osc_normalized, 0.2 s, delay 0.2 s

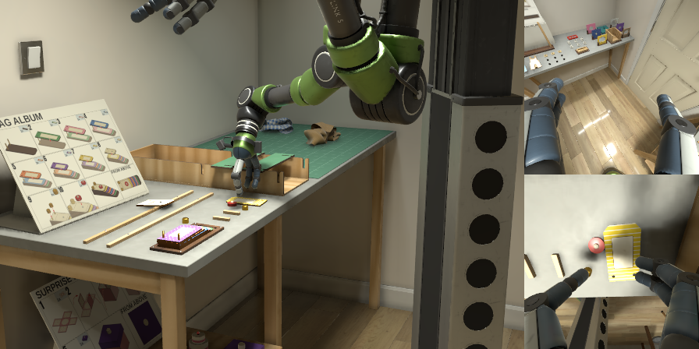R 310 -455 45, 0 0 -100, -45 -89 0, 63, tips 0 -40 140, 12 40 141, -12 40 141. L 489 418 523, 76 31 -57, 38 -92 1, 126, tips 0 75 145, 12 -74 147, -12 -74 147. Base. Camera 447 1435 547, -9 -97 -24, -100 10 0

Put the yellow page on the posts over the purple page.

[-0.023, -0.036, -0.069, 0.000, 0.000, 0.000, 0.01, 0.000, 0.000, 0.000, 0.000, 0.000, 0.000, 0.000, 0.000, 0.000, 0.000, 0.000, 0.000, 0.000, 0.000, 0.000, -1.00, 0.000, 0.000, 0.000, 0.000, 0.000, 0.000, 0.000, 0.000, 0.000, 0.000, 0.000, 0.000]
